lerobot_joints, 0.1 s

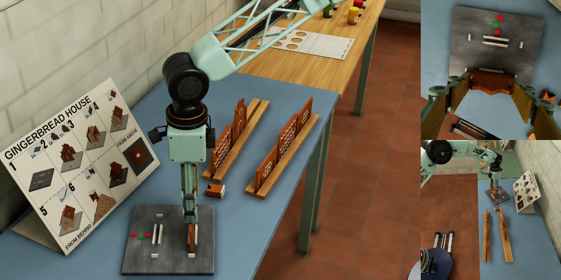R joints -38 57 66 0 58 14, 808 610 132, 0 0 -100, 40 -92 0, 81. Torso joints 155. Base. Camera 367 1457 993, 34 -74 -58, -91 -41 -1
{"j1.pos": -38.1, "j2.pos": 56.6, "j3.pos": 65.7, "j4.pos": -0.1, "j5.pos": 57.8, "j6.pos": 14.4, "grip.pos": 46, "t1.pos": 155.0, "forward.pos": 0.0, "left.pos": 0.0, "turn_left.pos": 0.0}

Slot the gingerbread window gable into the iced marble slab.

{"j1.pos": -38.1, "j2.pos": 56.7, "j3.pos": 65.9, "j4.pos": -0.1, "j5.pos": 57.4, "j6.pos": 14.4, "grip.pos": 45, "t1.pos": 155.0, "forward.pos": 0.1, "left.pos": 0.0, "turn_left.pos": 0.0}
